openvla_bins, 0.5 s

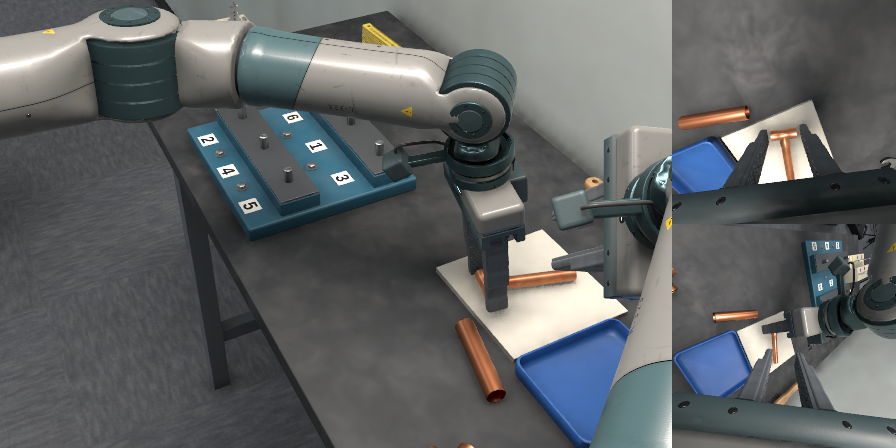R 222 14 738, -13 15 98, 6 -99 16, 36. L 177 67 905, 17 73 67, -19 -64 75, 52. Camera 664, -1 -76 -65

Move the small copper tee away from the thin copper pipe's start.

128 128 128 128 128 128 72 126 111 112 128 128 128 115
